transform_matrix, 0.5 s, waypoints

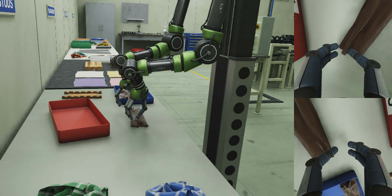R 455 -95 871, 19 1 -98, 95 -26 18, 24, tips 0 -21 146, 12 20 146, -12 20 147. L 428 97 873, 18 -1 -98, -94 -29 -17, 24, tips 0 21 145, 12 -20 147, -12 -20 147. Base. Camera 637 1257 1316, -22 -93 -29, -98 21 4
right matrix: 0.250 0.950 0.187 0.455 0.966 -0.257 0.013 -0.095 0.060 0.177 -0.982 0.871; gripper: 0.024; thumb: 0.000 -0.021 0.146; index: 0.012 0.020 0.146; middle: -0.012 0.020 0.147
left matrix: 0.284 -0.942 0.179 0.428 -0.957 -0.290 -0.005 0.097 0.057 -0.170 -0.984 0.873; gripper: 0.024; thumb: 0.000 0.021 0.145; index: 0.012 -0.020 0.147; middle: -0.012 -0.020 0.147
base: 0.000 0.000 0.000

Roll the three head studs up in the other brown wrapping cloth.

right matrix: 0.250 0.944 0.214 0.456 0.966 -0.259 0.015 -0.097 0.069 0.203 -0.977 0.877
left matrix: 0.288 -0.934 0.211 0.430 -0.956 -0.295 -0.002 0.100 0.064 -0.201 -0.978 0.878; gripper: 0.023
